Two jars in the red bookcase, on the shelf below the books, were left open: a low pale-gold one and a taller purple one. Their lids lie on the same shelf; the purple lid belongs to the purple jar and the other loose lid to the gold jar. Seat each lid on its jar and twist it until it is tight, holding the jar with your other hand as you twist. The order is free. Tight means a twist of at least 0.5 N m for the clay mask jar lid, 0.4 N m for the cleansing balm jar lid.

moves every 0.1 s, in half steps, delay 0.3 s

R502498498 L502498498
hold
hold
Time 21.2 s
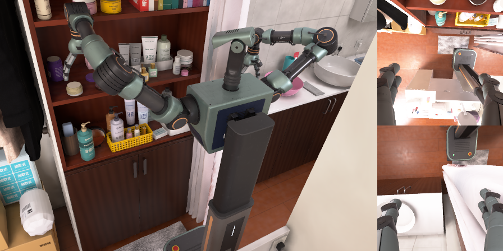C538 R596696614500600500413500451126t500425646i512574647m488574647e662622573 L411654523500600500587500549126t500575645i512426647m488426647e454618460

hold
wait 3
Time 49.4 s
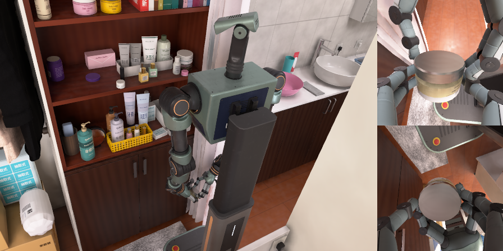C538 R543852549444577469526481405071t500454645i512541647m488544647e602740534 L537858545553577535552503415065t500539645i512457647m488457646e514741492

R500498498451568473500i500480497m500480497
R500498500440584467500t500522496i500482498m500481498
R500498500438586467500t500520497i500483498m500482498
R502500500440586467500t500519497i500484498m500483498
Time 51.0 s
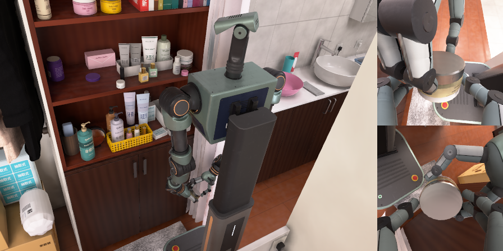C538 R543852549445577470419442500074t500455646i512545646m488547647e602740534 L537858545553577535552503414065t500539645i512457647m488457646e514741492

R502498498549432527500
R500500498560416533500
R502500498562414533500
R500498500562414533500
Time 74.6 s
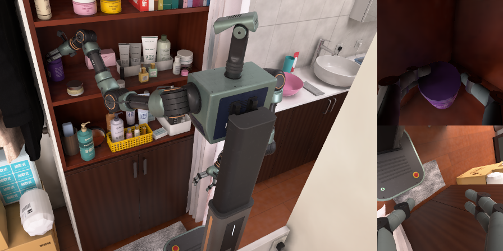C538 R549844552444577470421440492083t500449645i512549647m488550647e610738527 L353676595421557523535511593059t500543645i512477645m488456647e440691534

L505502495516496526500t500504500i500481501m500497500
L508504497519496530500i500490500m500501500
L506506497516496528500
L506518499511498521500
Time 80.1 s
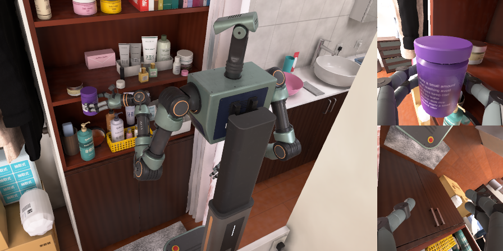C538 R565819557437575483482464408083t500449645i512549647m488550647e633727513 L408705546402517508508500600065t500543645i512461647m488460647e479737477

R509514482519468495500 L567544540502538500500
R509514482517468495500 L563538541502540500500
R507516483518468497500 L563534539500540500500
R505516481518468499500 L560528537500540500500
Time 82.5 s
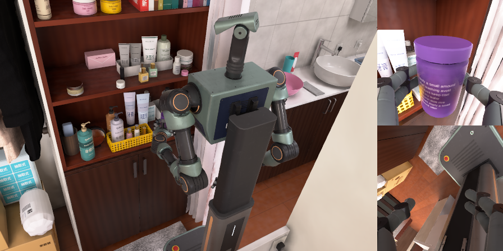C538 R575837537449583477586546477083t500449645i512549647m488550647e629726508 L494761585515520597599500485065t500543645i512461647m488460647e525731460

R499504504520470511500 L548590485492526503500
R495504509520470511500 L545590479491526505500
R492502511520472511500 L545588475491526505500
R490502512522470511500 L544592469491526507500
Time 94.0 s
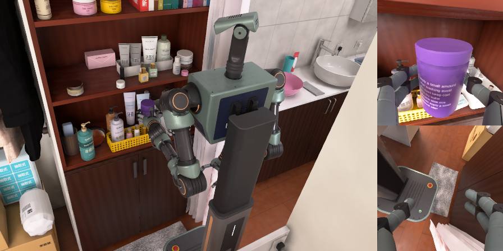C538 R555833555449581471426476563084t500449645i512550647m488550647e616735519 L466736578468518593594500533065t500543645i512461646m488461647e523729455

L445482470500466500500
L442484466500462500500
L444486464500460500500
L444486464500460500500
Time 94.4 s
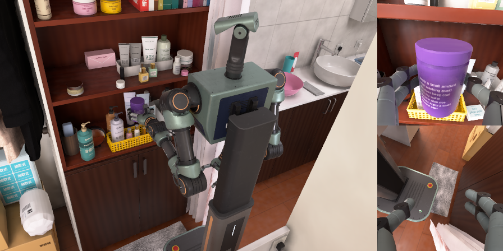C538 R556833555449581471426476563084t500449645i512550647m488550647e616735519 L454730573447518583584500554065t500543645i512461646m488461647e524729455

L444486466498460500500
L444484466498460500500
L444480464500460500500
L444474466500460500500
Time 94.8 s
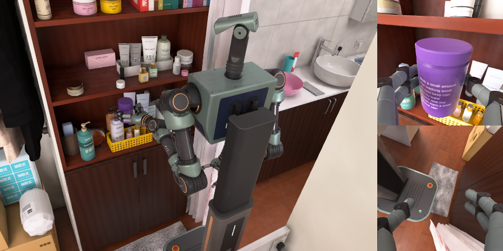C538 R556833555449581471426476563084t500449645i512550647m488550647e616735519 L441727565426517565566500575065t500543645i512461646m488461647e524731459

L444468466500462500500
L445454468500462500500
L445440470498460500500
L447424474498464498500
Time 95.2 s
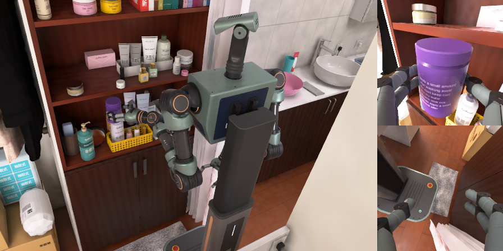C538 R555833555449581471426476563084t500449645i512550647m488550647e616735519 L428722557410517541541500591065t500543645i512461646m488461647e520735467

L450412479500468498500
L455404487500472500500
L458400492498476500500
L458396500498482500500
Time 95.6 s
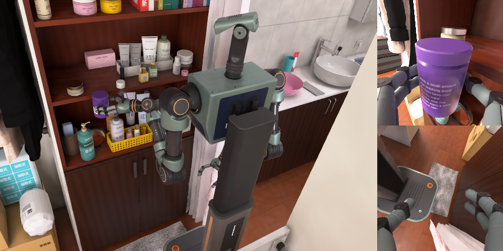C538 R555833555449581471426476563084t500449645i512550647m488550647e616735519 L416708550403517515515500599065t500543645i512461646m488461647e504740479

L457400509500488500500
L452404519500492500500
L448414530500494500500
L438430544500500502500
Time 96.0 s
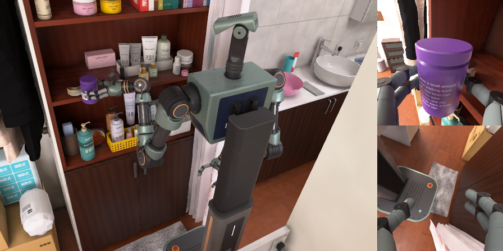C538 R555833555449581471426476563084t500449645i512550647m488550647e616735519 L405687549402517499499500600065t500543645i512461646m488461647e480738498

L432450557500506502500
L429476565500512502500
L428496570500514502500
L430512569500516502500
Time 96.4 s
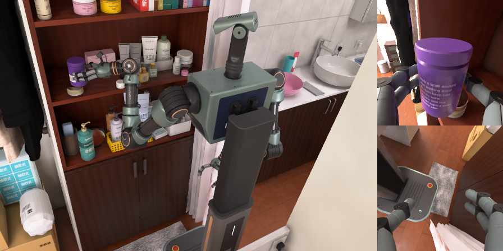C538 R555833555449581471426477563084t500449645i512550647m488550647e616735519 L392671557402518497497500600065t500543645i512461646m488461647e460726513

L430522571502518500500
L434532569502520500500
L434540569500520502500
L435548566500520502500
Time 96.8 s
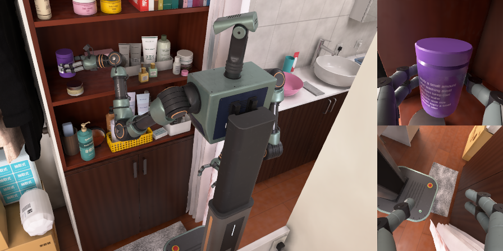C538 R555833555449581471426477563084t500449645i512550647m488550647e616735519 L375671573402518506506501600065t500543645i512461646m488461647e453719518

L441550562502520502500
L455544547502518500500
L471532533500514500500
L488514516
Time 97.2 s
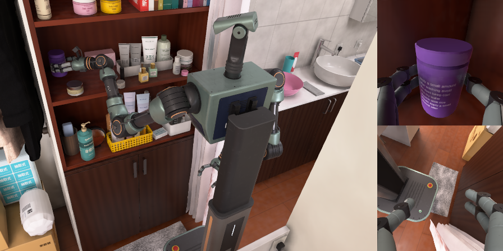C538 R555833555449581471426477563084t500449645i512550647m488550647e616735519 L359681588403518519520500598065t500543645i512461646m488461647e450715520

hold
hold
hold
hold
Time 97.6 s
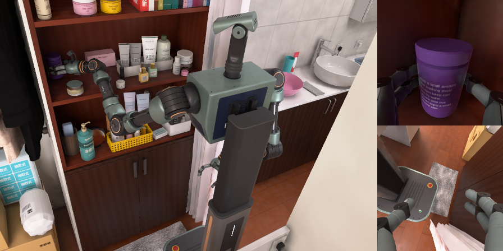C538 R555833555450581471426477563084t500449645i512550647m488550647e616735519 L352688594405518526527500596065t500543645i512461646m488461647e448714520

hold
L506494499
R504498499 L508492499
R506498499
L508492499
hold
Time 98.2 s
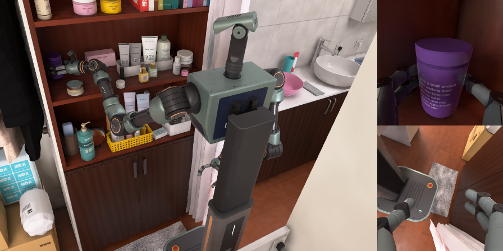C538 R555833555450581471426477563084t500449645i512550647m488550647e616735519 L353688594405518527527500596065t500543645i512461646m488461647e448714520

R502500500
L504498497
L503506495
L501514494
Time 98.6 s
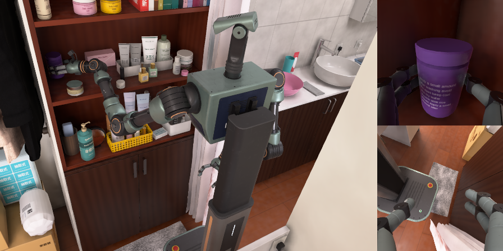C538 R556833555449581471426477563084t500449645i512550647m488550647e616735519 L353687594405518527527500596065t500543645i512461646m488461647e448714520

L503512495
L504508497t500482498i500514498m500513498
Lt500496500i500503500m500503500
Lt500501500i500499500m500499500
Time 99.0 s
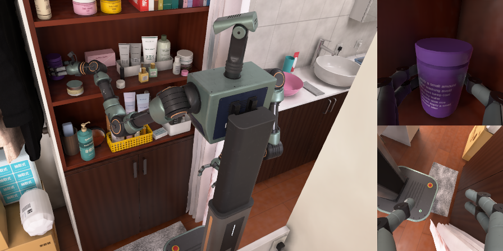C538 R556833555449581471426477563084t500449645i512550647m488550647e616735519 L353690594405518527527500596065t500543645i512461646m488461647e449715519

Lt500502500i500498500m500498500
Lt500503500i500497500m500497500
Lt500505500i500494500m500494500
Lt500504500i500494500
Lt500501500i500496500
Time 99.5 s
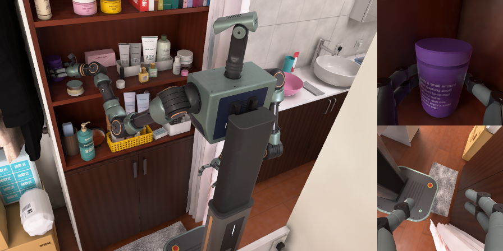C538 R556833555449581471426476563084t500449645i512550647m488550647e616735519 L353691594405518527527500596069t500546645i512459647m488459647e449715519

L508496497t500503500i500494500m500494500
L521490495500498500500
L537480488500496500500t500502500
L553460476500494500500
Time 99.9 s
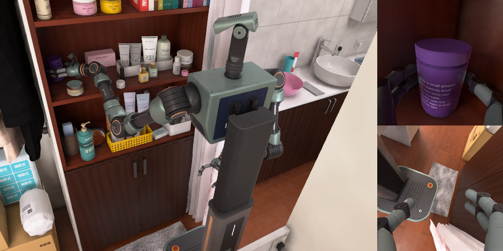C538 R556833555449581471426476563084t500449645i512550647m488550647e616735519 L353691594405518527527500596079t500550645i512454647m488454647e449715519

L564444466500494500500
L570438469
L572438479500502500500
L575438487500504500500
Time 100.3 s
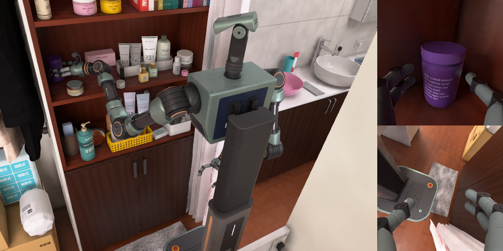C538 R556833555449581471426477563084t500449645i512550647m488550647e616735519 L360687591405518524525500597086t500552645i512449647m488449647e451717518

L571444491500504502500
L558456493500504502500
L541470492
L521484493
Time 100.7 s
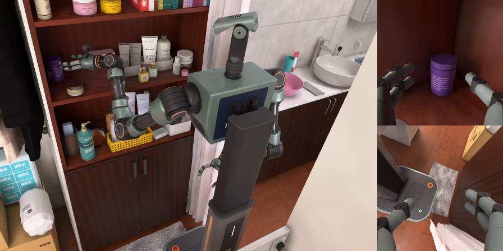C538 R556833555449581471426476563084t500449645i512550647m488550647e616735519 L375674586405518525525500597086t500552645i512449647m488449647e453719519

L506494497500500500500
hold
hold
hold
